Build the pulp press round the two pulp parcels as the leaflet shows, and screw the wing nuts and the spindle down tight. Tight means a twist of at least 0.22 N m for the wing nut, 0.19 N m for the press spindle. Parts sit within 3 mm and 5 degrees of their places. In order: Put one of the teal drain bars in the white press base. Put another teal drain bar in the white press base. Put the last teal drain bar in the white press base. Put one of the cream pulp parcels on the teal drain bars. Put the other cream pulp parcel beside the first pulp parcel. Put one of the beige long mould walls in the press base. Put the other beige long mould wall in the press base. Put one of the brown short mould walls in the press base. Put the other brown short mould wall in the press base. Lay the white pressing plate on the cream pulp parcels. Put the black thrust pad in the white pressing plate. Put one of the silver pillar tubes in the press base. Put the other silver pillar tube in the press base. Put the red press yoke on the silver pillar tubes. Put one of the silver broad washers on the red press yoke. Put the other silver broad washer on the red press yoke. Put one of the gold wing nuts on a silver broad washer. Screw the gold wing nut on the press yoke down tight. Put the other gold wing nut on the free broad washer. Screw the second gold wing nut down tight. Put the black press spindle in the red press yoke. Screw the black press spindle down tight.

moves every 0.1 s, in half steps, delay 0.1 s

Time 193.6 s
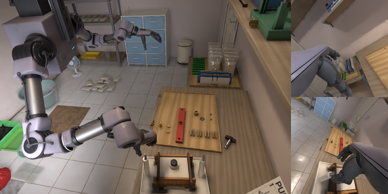C537 R487662381501600501552498585053t515513625i524581625m505581625r489540566l473538559e397627362 L505629572543590498410543504096t515512623i526395624m505394625r484394622l460398603e392625605

R498524524500566500500
R496524524500566500500
R496524522500566500500
R496524522500568500500
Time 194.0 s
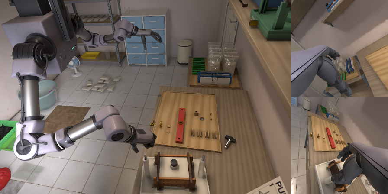C537 R487667386501600501586499551054t515513625i524581625m505581625r489540566l473538559e387633366 L505629572543590498410543504096t515512623i526395624m505394625r484394622l460398603e392625605

R496524522498566502500
R496524522498566502500
R496522522498560502500
R495518515498548502500
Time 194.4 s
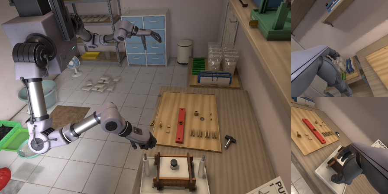C537 R486671390501600501600499506054t515513625i524581625m505581625r489540566l473538559e384648388 L505629572543590499410543504096t515512623i526395624m505394625r484394622l460398603e392625605

R496512510498534502500
R499506504498518502500
hold
R500502500
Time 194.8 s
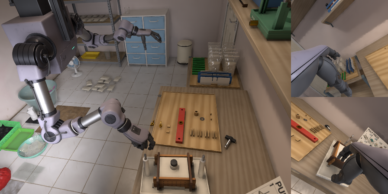C537 R485674393501600500598500479054t515513625i524581625m505581625r489540566l473538559e385654404 L505629573543590499410543504096t515512623i526395624m505394625r484394622l460398603e392625605

hold
hold
hold
B502502500
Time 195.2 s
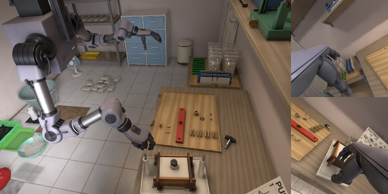C537 R485674393500600500598500479054t515513625i524581625m505581625r489540566l473538559e386654405 L505629572543590498410543504096t515512623i526395624m505394625r484394622l460398603e392625605

B507509500
B513517500
B520526500
B527535499
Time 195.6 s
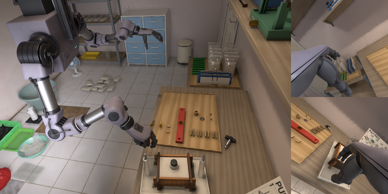C537 R489674397500600500598500479054t515513625i524581625m505581625r489540566l473538559e388654408 L509629577543590499410543504096t515512623i526395624m505394625r484394622l460398603e395625608

B532542499
B536547499
B540551500
B541553500
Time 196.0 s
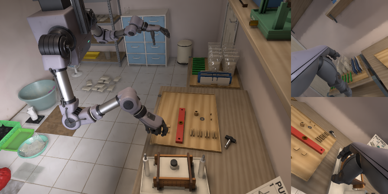C537 R503674415500600500598500479054t515513625i524581625m505581625r489540566l473538559e402654425 L524629594543590498410543504096t515512623i526395624m505394625r484394622l460398603e408625624

B541553499
B541552499
B539550499
B536546500
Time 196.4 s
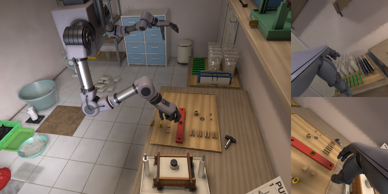C537 R522674436500600500598500479054t515513625i524581625m505581625r489540566l473538559e420654446 L542629616543590498410543504096t515512623i526395624m505394625r484394622l460398603e427625646

B531540500
B525533500
B518524499
B512516499
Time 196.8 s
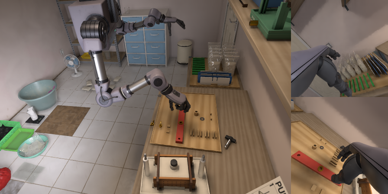C537 R535674452500600500598500478054t515513625i524581625m505581625r489540566l473538559e434654463 L556629632543590498410543504096t515512623i526395624m505394625r484394622l460398603e441625663

B506507500
hold
hold
hold
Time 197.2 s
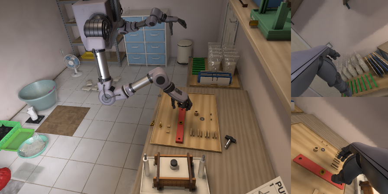C537 R537674455500600500598500478054t515513625i524581625m505581625r489540566l473538559e438654468 L558629634542591498410543504096t515512623i526395624m505394625r484394622l460398603e445625667

hold
hold
hold
R500520500
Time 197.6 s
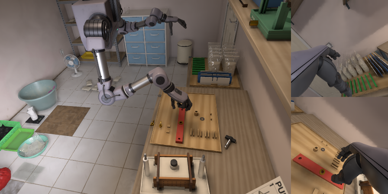C537 R537674455500600500598500478054t515513625i524581625m505581625r489540566l473538559e438654467 L558629634543590498410543504096t515512623i526395624m505394625r484394622l460398603e445625667

R500544502
R499566504
R499576504
R499566504
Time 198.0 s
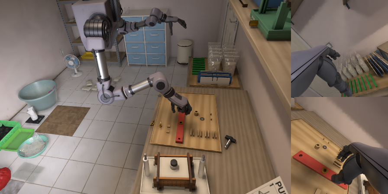C537 R537684455500600500598500478054t515513625i524581625m505581625r489540566l473538559e436655470 L558629634543590498410543504096t515512623i526395624m505394625r484394622l460398603e445625667

R500546502
R502524500
hold
R500502500
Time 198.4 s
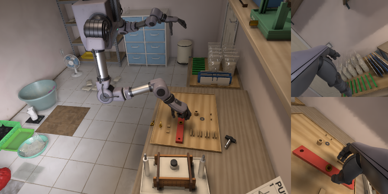C537 R537693455500600500598500478054t515513625i524581625m505581625r489540566l473538559e434656473 L558629634543590498410543504096t515512623i526395624m505394625r484394622l460398603e445625667

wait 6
R498500500
hold
hold
hold
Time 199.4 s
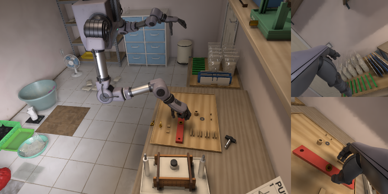C537 R537693455500600500598500478054t515513625i524581625m505581625r489540566l473538559e434656473 L558629634543590498410543504096t515512623i526395624m505394625r484394622l460398603e445625667

R503522505
R507546509
R508558514
R508556512
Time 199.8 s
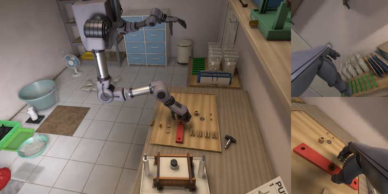C537 R538699457500600500598500478054t515513625i524581625m505581625r489540566l473538559e434656475 L558629634543590498410543504096t515512623i526395624m505394625r484394622l460398603e445625667

R505548507
R502538502
R500522500
hold
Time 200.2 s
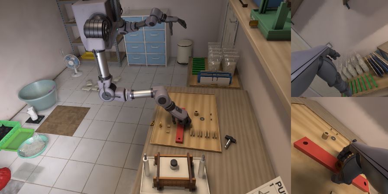C537 R539709458500600500598500478054t515513625i524581625m505581625r489540566l473538559e436656478 L558629634543590498410543504096t515512623i526395624m505394625r484394622l460398603e445625667

hold
Rt500503500i500498500m500498500
Rt500507500i499495500m500494500
Rt500510500i499491500m500491500
Rt500505500i499490500m500490500
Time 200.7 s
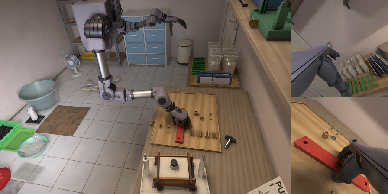C537 R539709458500600500598500478046t515517625i523578625m505578626r489540566l473538559e436656479 L558629634543590498410543504096t515512623i526395624m505394625r484394622l460398603e445625667

Rt500504500i500495500m500495500
R500502500t500500499i500500499m500499500
Rt501511498i500496499m500495498r500500499
Rt502525492i499488497m500488495r500500497l500500498
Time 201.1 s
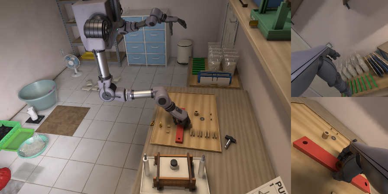C537 R539709458500600500598500478037t515521624i523573625m505573626r489540566l473538559e436656479 L558629634543590498410543504096t515512623i526395624m505394625r484394622l460398603e445625667

Rt504537486i498481496m500481493
Ri499482495m500482493r500500497l500500497
Rt504536486i498481495m500480493r500500497
Rt504535487m500481493l500500498
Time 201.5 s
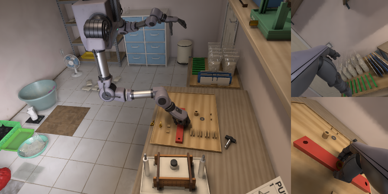C537 R539709458500600500598500478032t515525624i523571625m505571625r489541563l473538556e436656479 L558629634543590498410543504096t515512623i526395624m505394625r484394622l460398603e445625667

Rt503531489i499483496m500483494r500500497l500500498
Rt503527491i499486497m500486495r500501497l500500498
Rt502523493i499489497m500488496l500501498
R500496500t502524493i499487497m500487496r500501497l500501498
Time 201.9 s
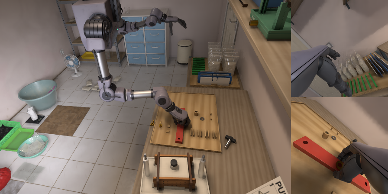C537 R539709458500600500598500478032t515524624i523571625m505571625r488541559l473538554e436656479 L558629634543590498410543504096t515512623i526395624m505394625r484394622l460398603e445625667

R498478500t504535487i499482495m500482493r500501498l500501498
R497456493500502500500t504536485i498481494m500481492l500501498
R495438467500514500500t505539484i498479494m500479492r500501499
R490430437500528500500l500501499
